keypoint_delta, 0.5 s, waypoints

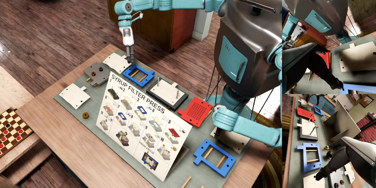R -81 846 923, 0 100 0, 7 0 -100, 96, tips 15 -12 123, 21 106 124, 4 106 125. L 300 909 533, -3 100 1, -22 0 -97, 96, tips 16 18 120, 21 -112 121, 4 -113 122. Base. Camera 1012, -3 79 61, 100 3 0

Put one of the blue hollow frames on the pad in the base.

R500500500 L498525397458501524558501473t500500500i500500500m500500500 B500500500
